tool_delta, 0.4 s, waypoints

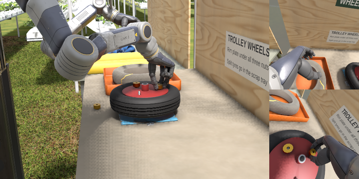R 78 350 1199, 0 100 0, 71 1 70, 18, tips 14 30 124, 25 64 125, 6 62 124, -10 41 57, -22 41 52. L -1 216 1573, 30 73 -61, -93 6 -37, 65, tips 15 -7 124, 21 -87 125, 4 -87 126, -13 -87 122, -28 -89 109. Base. Camera 457, -1 29 96, 100 3 0

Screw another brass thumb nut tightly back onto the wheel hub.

R503500500499501603485t507526490i496484494m499489496r499502498l500501499 L500500500500500500499t500500500i500499500m500499500r500500500 B500500500
